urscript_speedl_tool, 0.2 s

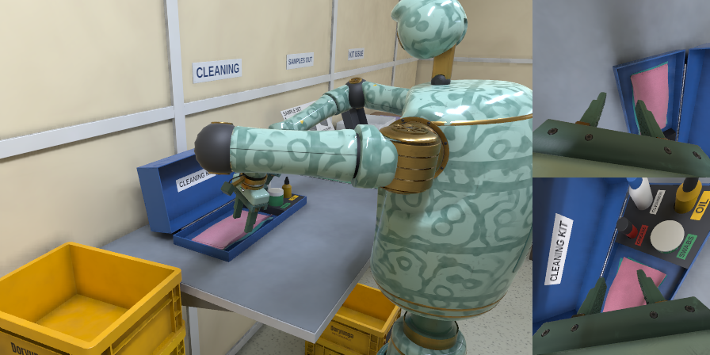R -38 454 1280, -40 83 38, 91 40 8, 54. L -63 475 1028, -21 95 21, -53 -29 80, 52. Base. Camera 587, 0 32 95, 100 0 0

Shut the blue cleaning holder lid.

speedl(in_tool([0.054, -0.101, -0.048, 0.24, 0.24, -0.66]), a=5) # right
rq_move(101) # right
speedl(in_tool([-0.017, -0.044, -0.083, 0.13, -0.12, 0.66]), a=5) # left
rq_move(107) # left
set_base([0.000, 0.000, 0.00])
